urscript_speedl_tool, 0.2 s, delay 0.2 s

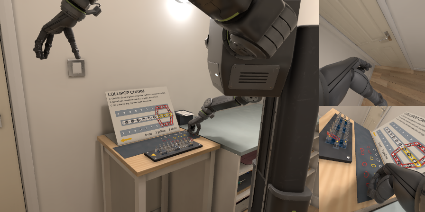R 206 457 1203, 0 100 -7, -100 0 6, 0, tips 14 36 91, 16 44 93, 6 36 59, -8 34 52, -17 33 47. L -281 6 636, 0 100 0, 100 0 -8, 81, tips 13 10 103, 18 -89 104, 3 -89 105, -11 -90 102, -24 -88 86. Base. Camera 466, 0 23 97, 100 -1 0

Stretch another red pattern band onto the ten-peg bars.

speedl(in_tool([0.004, -0.001, -0.046, 0.00, 0.00, 0.00]), a=5) # right
rq_move(255) # right
set_thumb([0.000, 0.000, 0.000]) # right
set_index([0.000, 0.000, 0.000]) # right
set_middle([0.000, 0.000, -0.008]) # right
set_ring([0.000, 0.000, -0.005]) # right
set_little([0.000, 0.003, -0.005]) # right
speedl(in_tool([0.000, 0.000, 0.000, 0.00, 0.00, 0.00]), a=5) # left
rq_move(0) # left
set_thumb([0.000, 0.000, 0.000]) # left
set_index([0.000, 0.000, 0.000]) # left
set_middle([0.000, 0.000, 0.000]) # left
set_ring([0.000, 0.000, 0.000]) # left
set_little([0.000, 0.000, 0.000]) # left
set_base([0.000, 0.000, 0.00])
